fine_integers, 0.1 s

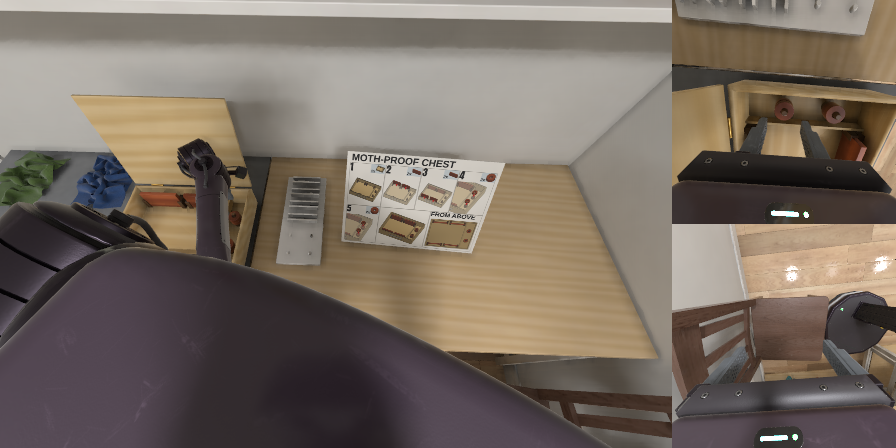R 29 -610 982, 0 0 -100, -42 91 0, 110. L 370 538 926, 0 0 -100, -91 -42 0, 47. Base. Head 27 61. Camera 111 30 1639, 43 22 -87, 46 -89 0
2948,-60958,98167,-6793,30661,5,11000,37003,53802,92646,26457,-16899,31,4725,0,0,0,4794,10629

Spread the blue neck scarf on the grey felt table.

2993,-61027,98156,-6789,30662,15,11000,37045,53756,92682,26462,-16895,24,4725,-255,146,74,4794,10629
